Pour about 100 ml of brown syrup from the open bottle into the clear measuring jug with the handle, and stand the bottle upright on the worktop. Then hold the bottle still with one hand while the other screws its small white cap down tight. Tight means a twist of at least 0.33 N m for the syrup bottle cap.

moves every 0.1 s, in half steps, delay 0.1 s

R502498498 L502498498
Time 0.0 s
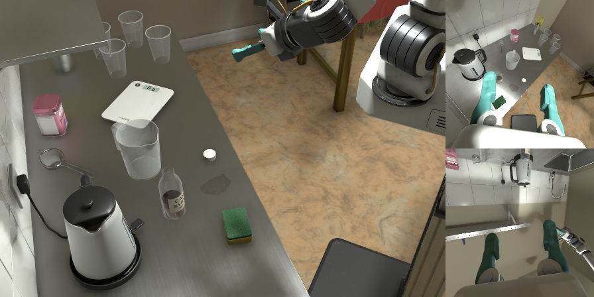C544 R540666575431526433572522434072e612587586 L510638470434556551560499580072e603578487

R502502498 L502502498
R502510498e500512500 L502510498e500510500
R502520500e500522500 L502520500e502524500
R502530500e502534498 L502530500e502536502
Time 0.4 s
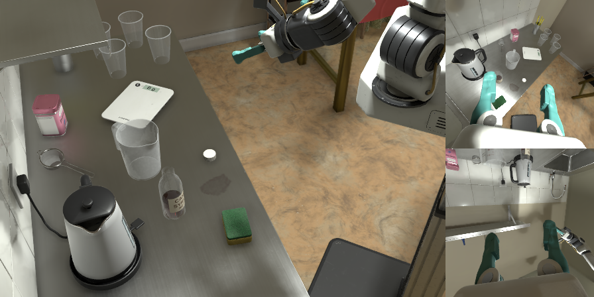C544 R540668575431526433572522434072e612588586 L510639470434556551560499580072e602579486

R502540500e500540500 L502540500e500542500
R502548498e497546504 L502548498e498542498
R502550498e495548505 L502550498e496542497
R502548498e497546506 L502548498e498542498
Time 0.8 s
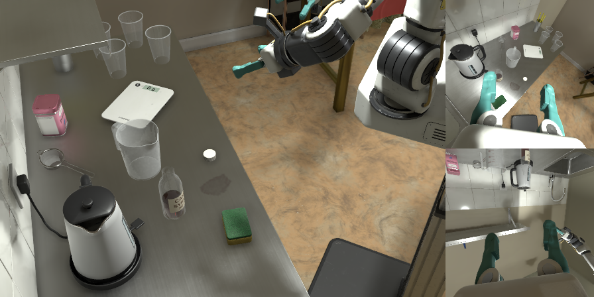C544 R540678575431526433572522434072e612596586 L509649470434556551560499580072e602587486

R502544500e500544502 L502544500e500542500
R502542500e500542500 L504542501e500542500
R502540498e500542498 L504540499e502542502
R502538498e500540498 L502538498e500542500
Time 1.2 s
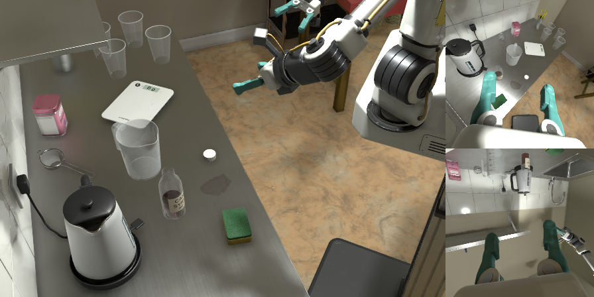C544 R540687575431526433572522434072e611606587 L510658470434556551560499580072e602596486

R502538498e500540498 L502538498e500542500
R502540500e500542500 L502540500e500542500
R502540500e502542498 L502540500e502542500
R502540500e502542498 L502540500e500544500
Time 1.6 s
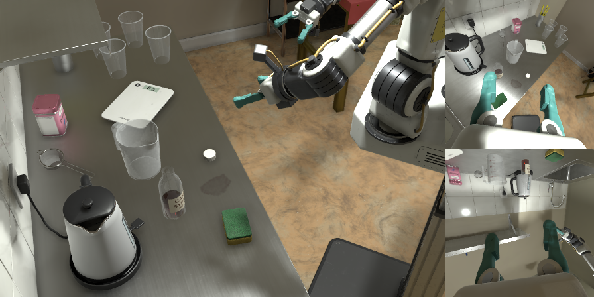C544 R540696575431526433572522434072e611615587 L509667470434556551560499580072e602605486

R502540498e500542498 L502540498e500544500
R502542498e500544500 L502542498e500542500
R502542498e500544500 L502542498e500544500
R502540500e500542498 L502540500e502544502
